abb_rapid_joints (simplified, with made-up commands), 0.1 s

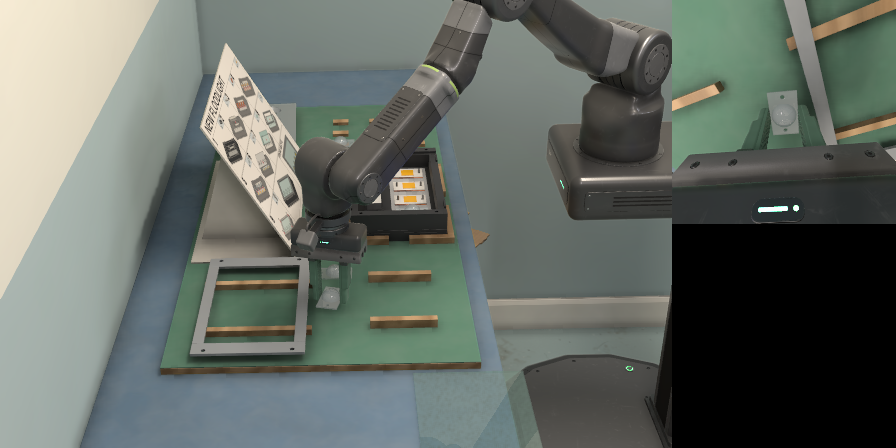R joints -41 67 55 0 58 -34, 600 385 42, 0 0 -100, 97 -26 0, 33. Torso joints 526. Base. Camera 556 1758 932, 2 -87 -49, -100 -1 -3
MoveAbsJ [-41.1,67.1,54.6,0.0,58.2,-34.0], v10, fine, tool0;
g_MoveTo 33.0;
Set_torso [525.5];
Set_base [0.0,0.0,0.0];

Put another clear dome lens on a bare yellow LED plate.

MoveAbsJ [-41.0,64.0,54.8,0.0,61.1,-33.6], v300, fine, tool0;
g_MoveTo 28.1;
Set_base [0.0,0.2,0.0];
